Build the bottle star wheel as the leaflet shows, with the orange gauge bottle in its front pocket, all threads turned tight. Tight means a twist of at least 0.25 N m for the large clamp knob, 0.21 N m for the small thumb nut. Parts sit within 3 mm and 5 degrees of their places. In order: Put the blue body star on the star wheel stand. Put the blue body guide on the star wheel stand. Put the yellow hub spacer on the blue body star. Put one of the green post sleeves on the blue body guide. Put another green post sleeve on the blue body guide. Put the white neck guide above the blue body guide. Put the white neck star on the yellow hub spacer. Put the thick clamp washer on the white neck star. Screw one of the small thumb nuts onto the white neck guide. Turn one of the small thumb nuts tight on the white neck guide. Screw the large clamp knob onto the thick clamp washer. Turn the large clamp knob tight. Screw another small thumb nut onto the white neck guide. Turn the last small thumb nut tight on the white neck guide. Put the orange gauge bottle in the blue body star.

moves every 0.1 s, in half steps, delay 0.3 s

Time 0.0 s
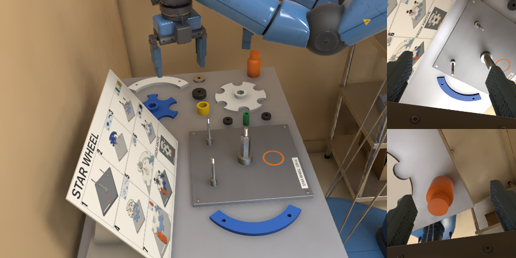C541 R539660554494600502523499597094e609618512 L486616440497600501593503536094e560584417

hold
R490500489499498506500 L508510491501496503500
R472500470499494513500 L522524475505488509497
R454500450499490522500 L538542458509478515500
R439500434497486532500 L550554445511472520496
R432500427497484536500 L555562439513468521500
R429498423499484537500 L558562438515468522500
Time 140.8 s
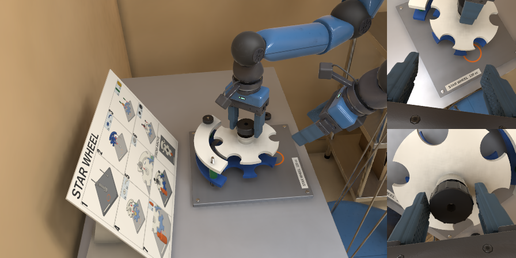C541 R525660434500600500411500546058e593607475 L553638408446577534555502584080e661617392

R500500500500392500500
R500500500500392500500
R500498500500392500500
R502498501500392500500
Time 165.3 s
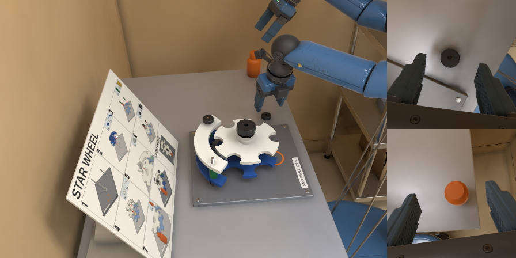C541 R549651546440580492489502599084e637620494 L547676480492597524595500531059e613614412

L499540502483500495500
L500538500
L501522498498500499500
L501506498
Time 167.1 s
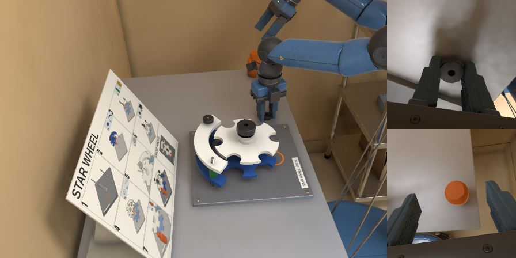C541 R549651546440580492489502599084e637620494 L546688481500600500595500531029e600602429

L488448488500498500500
L469438471500492500500
L452438455500488500500
L441438446500486500500
L437442444498486499500
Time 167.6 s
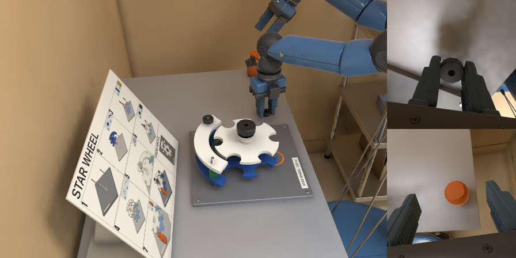C541 R549651546440580492489502599084e637620494 L544681479500600500595500532029e601605425

L437444444498484499500
L439442445500484500500
L440444443500484500500
L441446440499484502500
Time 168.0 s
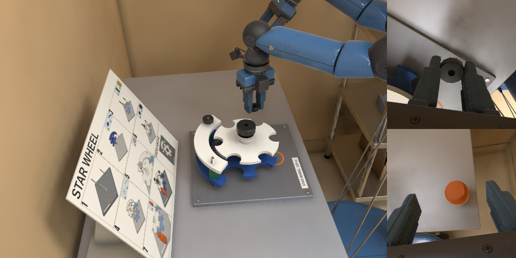C541 R549650546440580492489502599084e637620494 L533669469500600500591500541029e597604421

L444454432500482500500
L447460427500478500500
L453474417498472499500
L460486411498468499500
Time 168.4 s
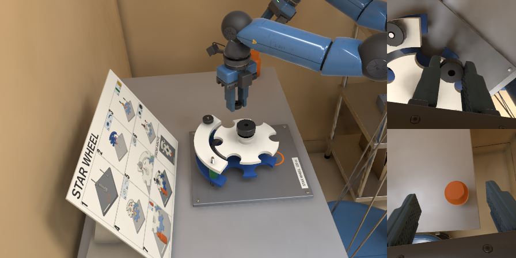C541 R549651546440580492489502599084e637620494 L519657456500600500585500552029e589601417

L470500408500468500500
L481514409499466502500
L491524411499466502500
L497528420500470500500
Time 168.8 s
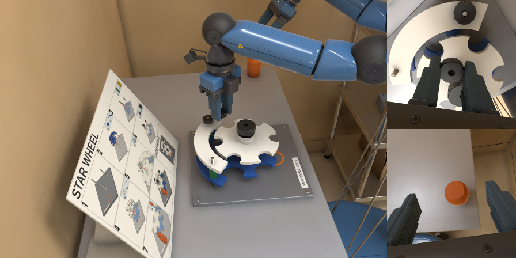C541 R549651546440580492489502599084e637620494 L508651438501600500572499569029e583599411

L501526437500476500500
L501520457497482501500
L501512478497490501500
hold
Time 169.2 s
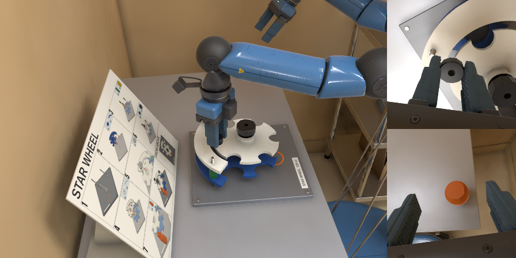C541 R549651546440580492489502599084e637620494 L506655418500600501553499585029e584601402

hold
hold
L489504506
L476510511
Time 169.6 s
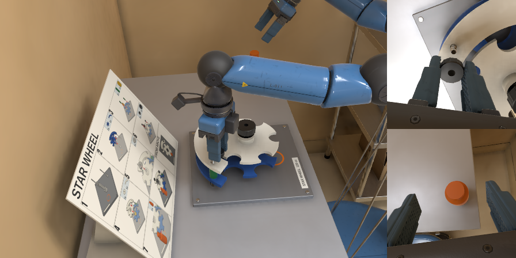C541 R549651546440580492489502599084e637620494 L506658412500600500545500589029e585602399

L481514509
L494516504
L499516502502500501500
L502514501
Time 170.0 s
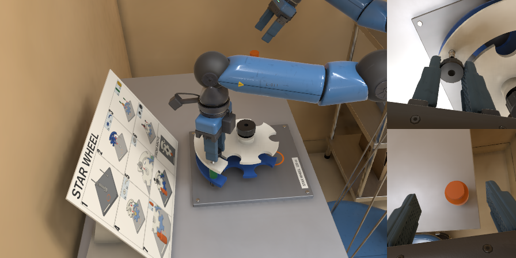C541 R549650546440580492489502599084e637620494 L503660413500600500545500589029e582600400

L500514500
L500514500
L500508500
hold
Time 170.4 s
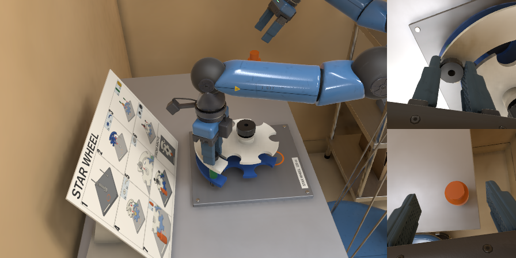C541 R549651546440580492489502599084e637620494 L502663414500600500545500589029e581599400

hold
L500504500500546500500
L500504500500592500500
L500504500500606500500
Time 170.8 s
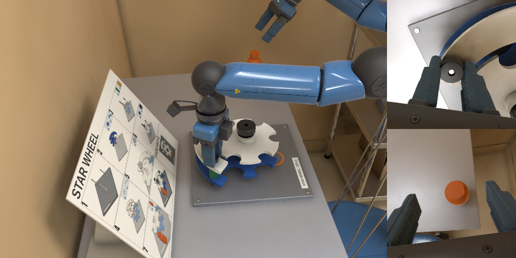C541 R549650546440580492489502599084e637620494 L502665414500600500545500589029e581599400

L500504500500608500500
L500504500498608499500
L499504502498608499500
L499504502500608500500
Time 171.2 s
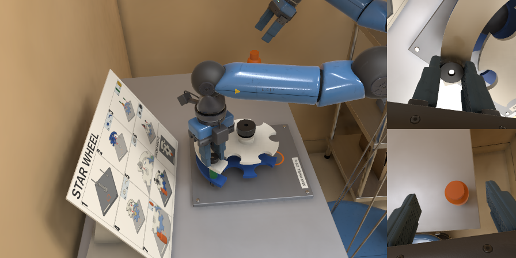C541 R549650546440580492489502599084e637620494 L502665414500600500590500544029e581599400

L500504500500608500500
L500504500500610500500
L500504500500608500500
L500504500500608500500
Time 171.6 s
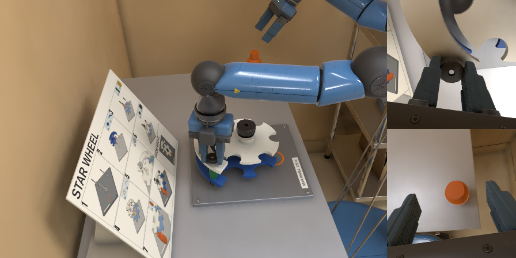C541 R549650546440580492489502599084e637620494 L502665414500600500593500464029e581599401

L500504500500608500500
L500504500499608502500
L500504500499608502500
L500504500500608500500
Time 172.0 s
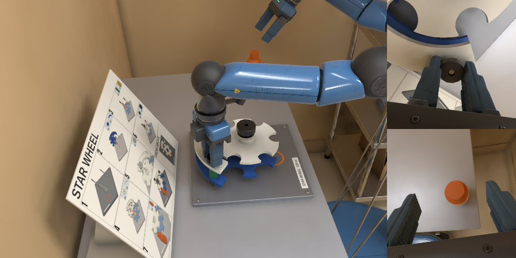C541 R549650546440580492489502599084e637620494 L502665414500600500536500407029e581599400

L500504500500608500500
L500504500500608500500
L500504500500610500500
L500504500499610502500
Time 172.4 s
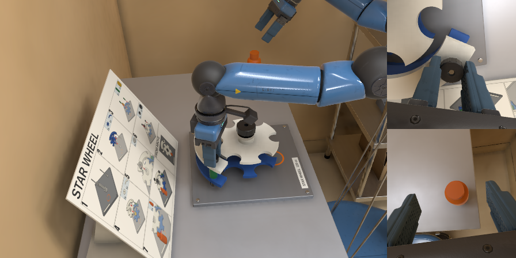C541 R549650546440580492489502599084e637620494 L502665414499600500457500410029e581599400

L500504500499608502500
L500504500497608501500
L500504500499608502500
L500504500499608502500
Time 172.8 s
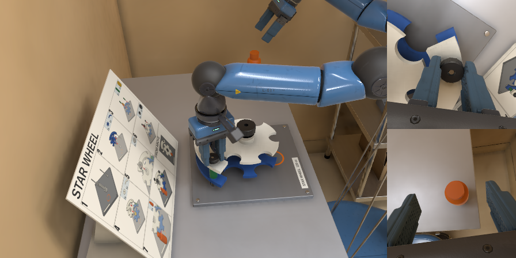C541 R549650546440580492489502599084e637620494 L502665414499600501404500471029e581599400

L500504500499608502500
L500504500500608500500
L500504500500608500513
L500504500499608502500
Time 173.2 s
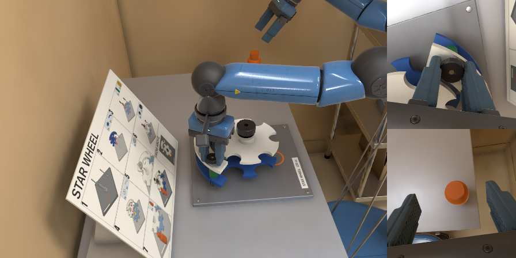C541 R549650546440580492489502599084e637620494 L502665414500600501419500559029e581599400

L500504500499602502500
L500504500500564500500
hold
hold
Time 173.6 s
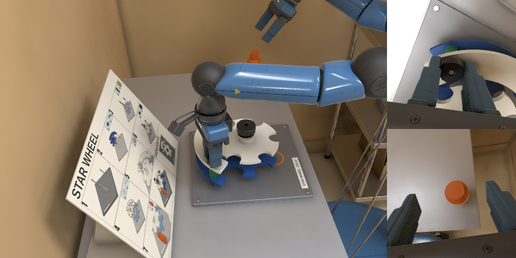C541 R549650546440580492489502599084e637620494 L502665414500600500478500598037e581599400

hold
hold
hold
hold
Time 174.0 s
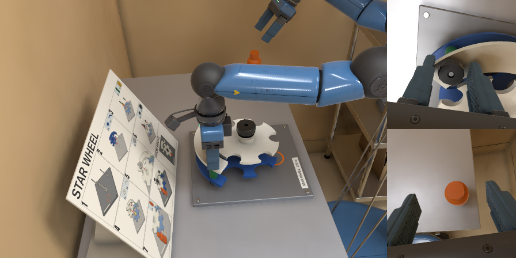C541 R549651546440580492489502599084e637620494 L502665414500600500496500600042e581599400

L500500500500454500500
L500500500500408500500
L500500500500394500500
L502498501500392500500
L502498501500390500500
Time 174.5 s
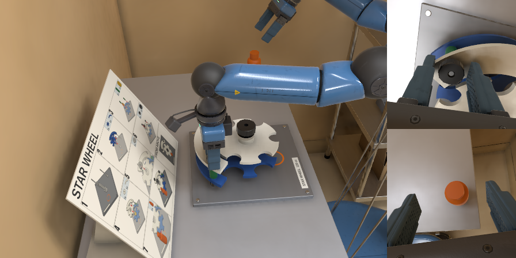C541 R549651546440580492489502599084e637620494 L502665414500600500481500598042e581599400

L500500500501390498500
L498500499501392498500
L500498500500392500500
L502500501500392500500
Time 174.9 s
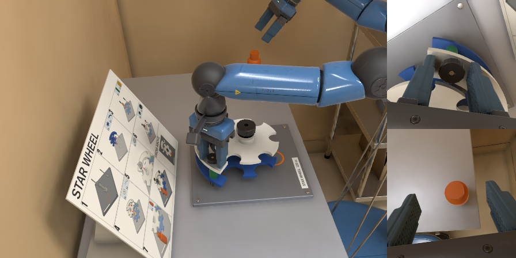C541 R549651546440580492489502599084e637620494 L502665414500600500415500552042e581599400

L502500501500392500500
L500498500500392500500
L500498500501392498500
L500500500501392498500
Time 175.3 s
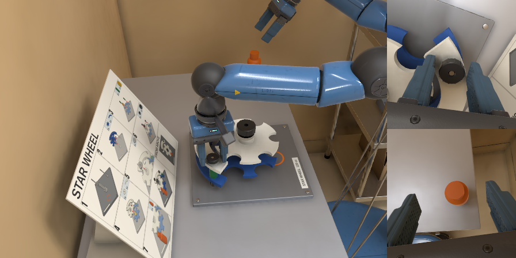C541 R549651546440580492489502599084e637620494 L502665414500600501404500472042e581599400

L500500500500392500500
L500500500500390500500
L500498500500390500500
L500498500501392498500
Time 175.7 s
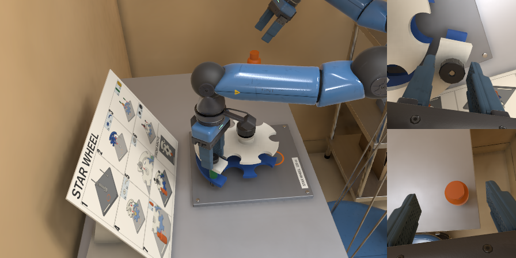C541 R549651546440580492489502599084e637620494 L502665414500600501466501406042e581599400

L500500500501392498500
L500500500500392500500
L500500500500392500500
L503500499500392500500
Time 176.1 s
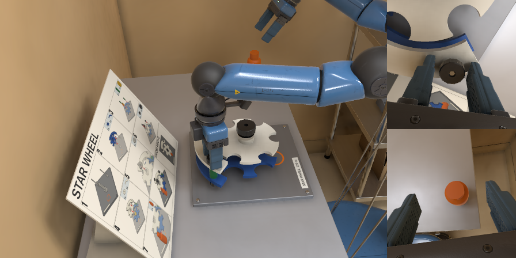C541 R549651546440580492489502599084e637620494 L502665414500600501538501407042e581599400

L501498498500390500500
L500498500500392500500
L500498500500392500500
L500500500501392498500
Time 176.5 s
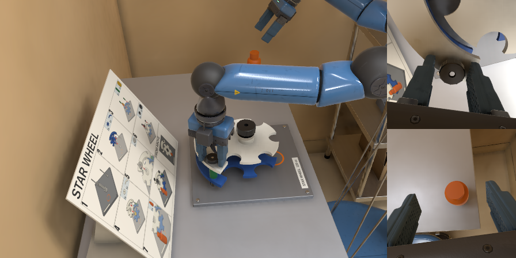C541 R549651546440580492489502599084e637620494 L502665414500600501594500466042e581599400

L500500500501392498460
L500498500500392500460
L502500501500398500460
L502500501500438500500
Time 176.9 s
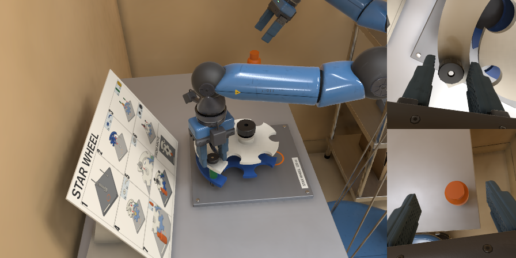C541 R549651546440580492489502599084e637620494 L502665414500600501588500547042e581599400

L500498500500480500465
hold
hold
hold
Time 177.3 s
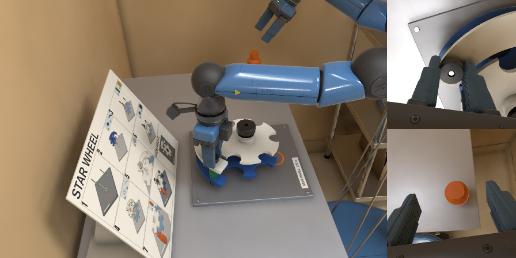C541 R549651546440580492489502599084e637620494 L502665414500600501539499592029e581599400

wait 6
L502496501
hold
hold
hold
L502496501500546500500
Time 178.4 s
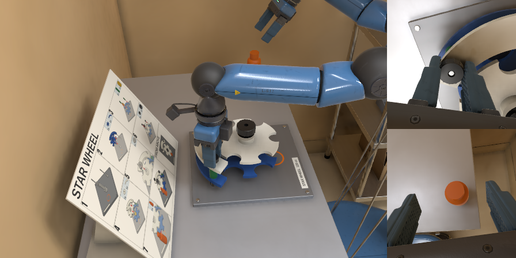C541 R549651546441580492489502599084e637620494 L502665414500600501538499593029e581599400

L502496501499592502500
L502496501499606502500
L502496501499608502500
L501496503499608502500
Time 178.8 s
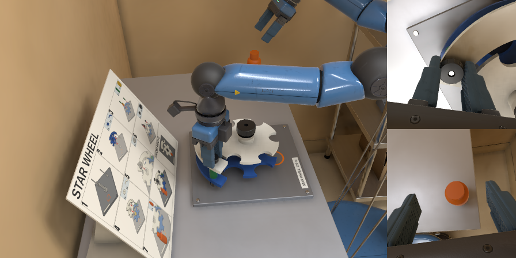C541 R549651546441580492489502599084e637620494 L502665414500600501559500581029e581599400

L501496503499608502500
L501496503501610503500
L502496501501608503500
L502498501501608503500
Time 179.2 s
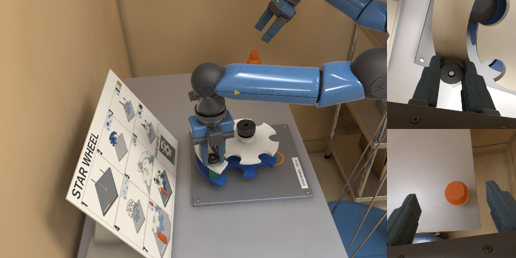C541 R549651546441580492489502599084e637620494 L502665414500600501599500511029e581599400

L501498503501610503500
L501498503501610503500
L501498503501608503500
L501498503501608503500
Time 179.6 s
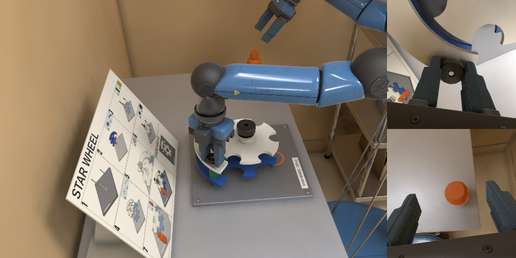C541 R549651546441580492489502599084e637620494 L502665414500600501575500434029e581599400

L501498503502608501500
L501498503502608501500
L501498503502608501500
L501498503502610501500
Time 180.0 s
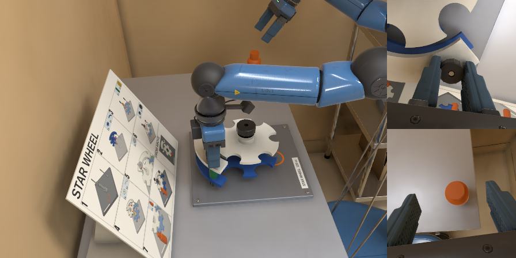C541 R549651546440580492489502599084e637620494 L502665414500600500501500400029e581599400

L501498503502610501500
L501498503502608501500
L501498503502608501500
L501498503502608501500
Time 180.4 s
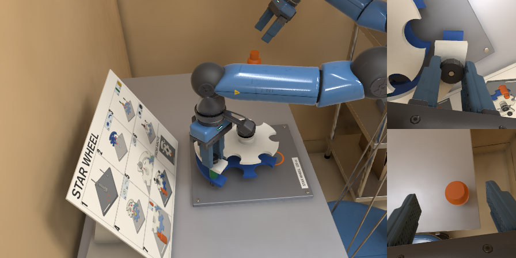C541 R549651546440580492489502599084e637620494 L502665414500600500426500433029e581599400

L501498503502608501500
L501498503502608501500
L501498503502608501500
L501498503502610501500
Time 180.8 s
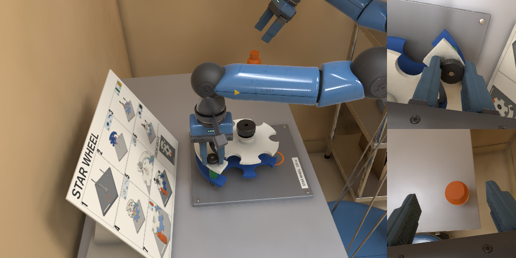C541 R549651546440580492489502599084e637620494 L502665414500600500400500509029e581599400

L501498503502610501513
L501498503502608501500
L501498503502600501500
L501498503502562501500
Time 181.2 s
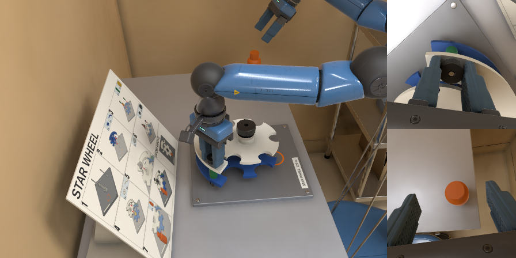C541 R549651546440580492489502599084e637620494 L502665414500600500441500580029e581599400

L502498501500522500500
hold
L501500498
hold
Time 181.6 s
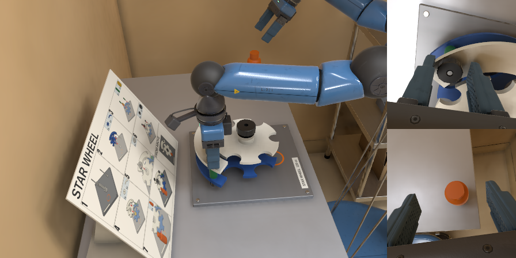C541 R549651546440580492489502599084e637620494 L502665414500600500495500600042e581599401

hold
hold
hold
hold
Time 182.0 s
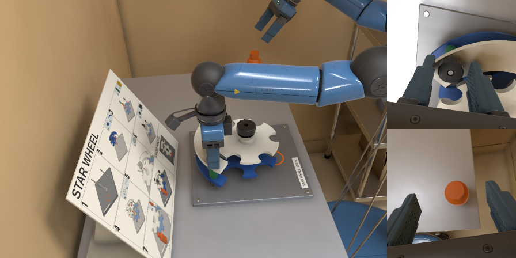C541 R549651546440580492489502599084e637620494 L502665414500600500496500600042e581599401

L500500500
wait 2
L501500498500454500500
L500500500500406500500
L500500500500392500500
L500500500500392500500
L500500500500392500500
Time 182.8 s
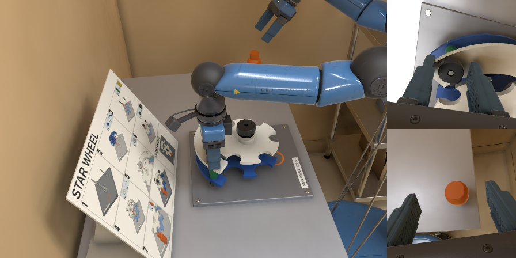C541 R549651546440580492489502599084e637620494 L502665414500600500481500598042e581599400

L502500501500392500500
L502498501500392500500
L501498498500392500500
L500500500500390500500
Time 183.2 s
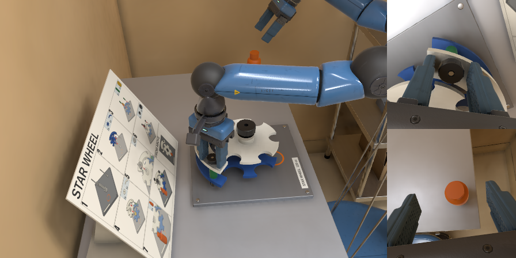C541 R549651546440580492489502599084e637620494 L502665414500600500415500552042e581599400

L500500500498390499500
L500498500498392499500
L500498500500392500500
L500500500500392500500
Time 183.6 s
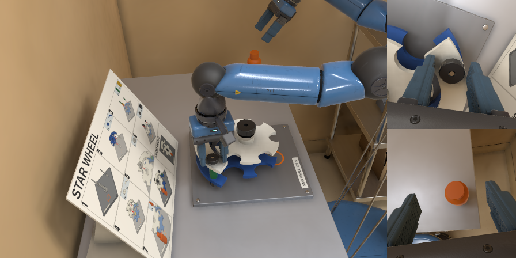C541 R549651546440580492489502599084e637620494 L502665414500600500404500471042e581599400

L501500498500392500500
L501500498500392500500
L502500501500390500500
L500498500500392500500
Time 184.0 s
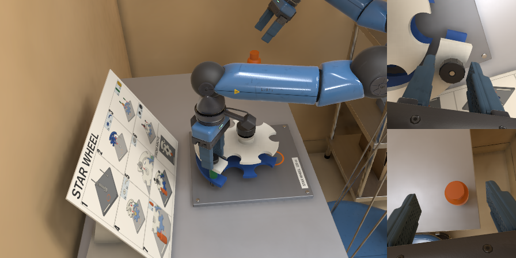C541 R549651546440580492489502599084e637620494 L502665414500600500457500410042e581599401

L500500500500392500500
L500500500500392500500
L502500501500392500500
L500498500500392500500
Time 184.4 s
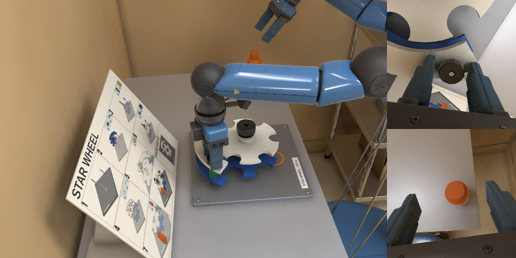C541 R549651546440580492489502599084e637620494 L502665414501600500548500412042e581599400

L500500500500390500500
L500500500500392500500
L502500501500392500500
L500498500500392500500
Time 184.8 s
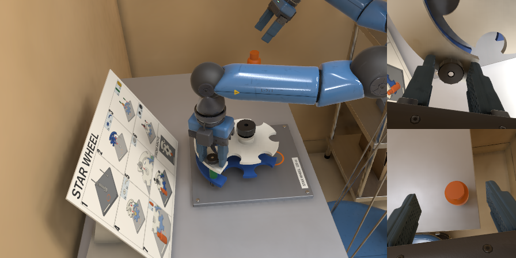C541 R549651546440580492489502599084e637620494 L502665414501600500594499467042e581599400

L500498500500392500460
L500500500498392499460
L502500501498398499460
L500498500500436500462
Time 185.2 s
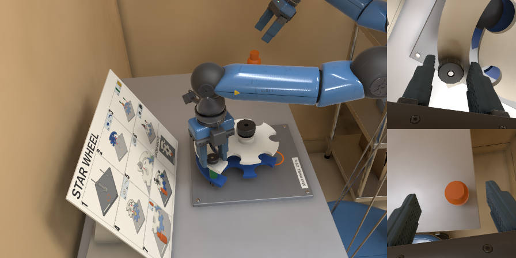C541 R549651546440580492489502599084e637620494 L502665414500600501588499548042e581599400

hold
hold
hold
hold
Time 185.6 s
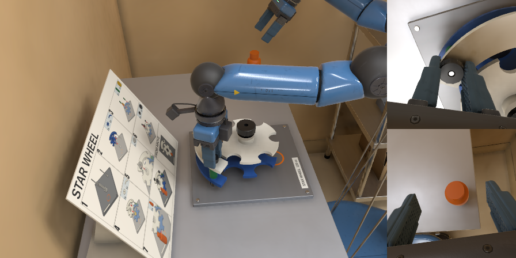C541 R549651546440580492489502599084e637620494 L502665414501600500538500593029e581599400

hold
L502498501500546500500
L502498501502592501500
L502500501502608501500
L502500501502608501500
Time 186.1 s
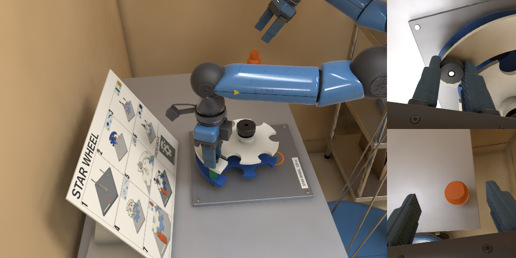C541 R549651546440580492489502599084e637620494 L502665414501600500541500591029e581599400

L502500501502608501500
L502500501500610500500
L502500501500610500500
L502500501500608500500
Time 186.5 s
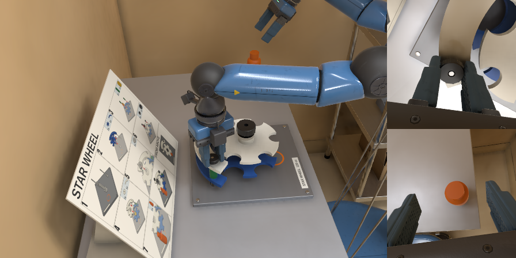C541 R549651546440580492489502599084e637620494 L502665414500600500595500532029e581599400

L502500501501608498500
L502500501501608498500
L502500501501608498500
L502500501501610498500
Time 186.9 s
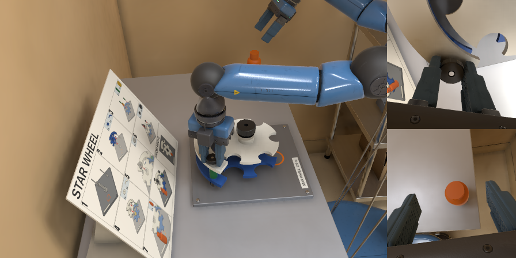C541 R549651546440580492489502599084e637620494 L502666414500600500582500442029e581599400

L502500501501610498500
L502500501500608500500
L502500501500608500500
L502500501501608498500
